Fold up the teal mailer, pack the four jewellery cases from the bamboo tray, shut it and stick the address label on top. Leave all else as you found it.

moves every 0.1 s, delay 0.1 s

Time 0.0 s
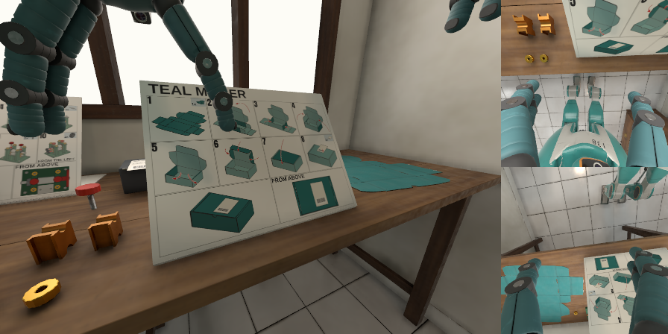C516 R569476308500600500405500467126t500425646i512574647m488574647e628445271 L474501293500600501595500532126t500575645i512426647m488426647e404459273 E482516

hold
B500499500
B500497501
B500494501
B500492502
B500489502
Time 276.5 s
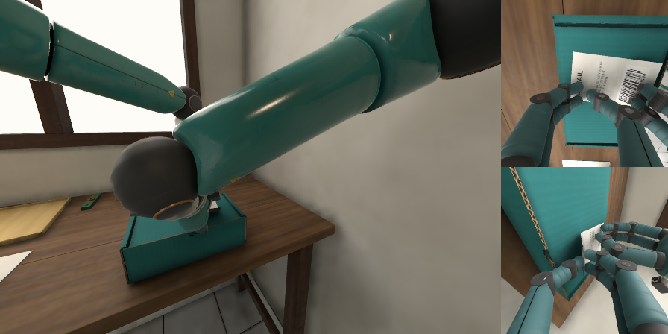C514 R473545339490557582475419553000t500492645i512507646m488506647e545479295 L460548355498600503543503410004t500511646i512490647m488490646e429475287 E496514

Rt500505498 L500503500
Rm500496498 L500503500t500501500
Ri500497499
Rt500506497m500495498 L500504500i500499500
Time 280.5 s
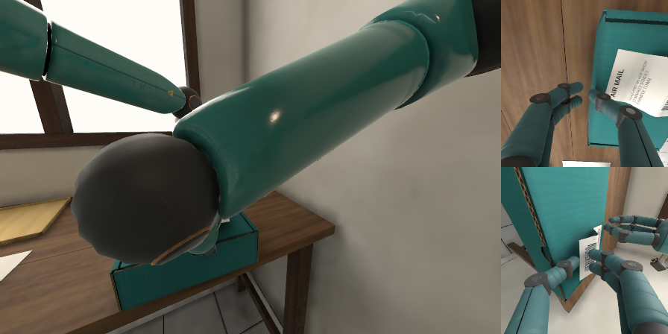C514 R479544326490557582475419553013t500484646i512514647m488514647e549478296 L460547354498600503542504409008t500515647i512490647m488490647e428475287 E496514

R500502500 L517495490499501500500t500495499
L518496490499502500500
R501502501 L516499488t500497499
Rt500500499 L511505484
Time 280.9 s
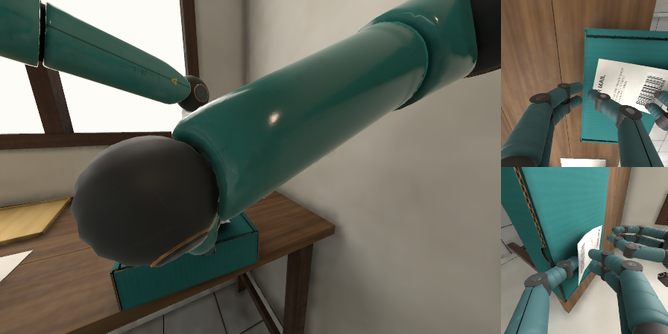C514 R479545326490556582475419553012t500485646i512514647m488514647e549479296 L467543351499600504540504408006t500512646i512490647m488490647e428472287 E496514

R499502500 L507510485
L503512491
L501511496
hold
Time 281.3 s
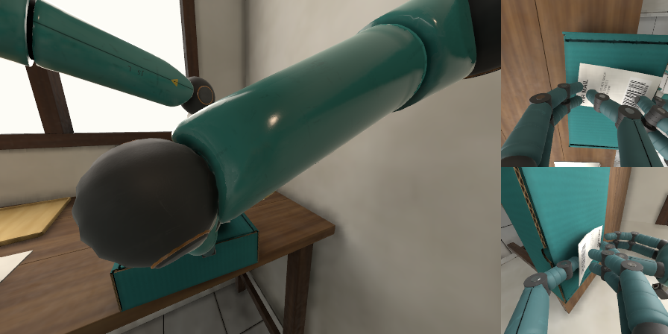C514 R479545327490556582475419553011t500486645i512514647m488514647e548479296 L470547346499600504540504408004t500511645i512490647m488490647e425472286 E496514

Rt500499501
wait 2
L501502500
Rt500498501 L500505500
L500507500
R500501501t500499500 L500510500
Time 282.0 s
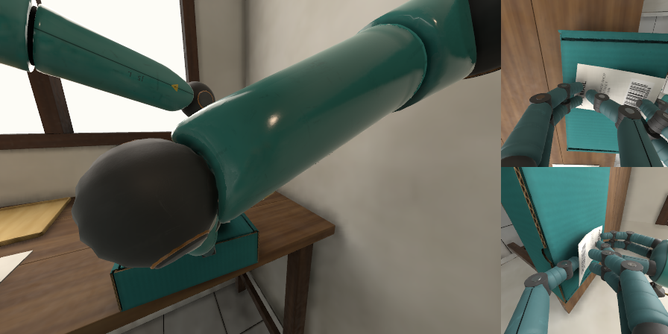C514 R479545327490556582475419553012t500485645i512514647m488514647e548479296 L471548345500600504540504408004t500510645i512490647m488490647e425473286 E496514

L500511500
Rt500501500 L500512500
L500514500
Lt500501501
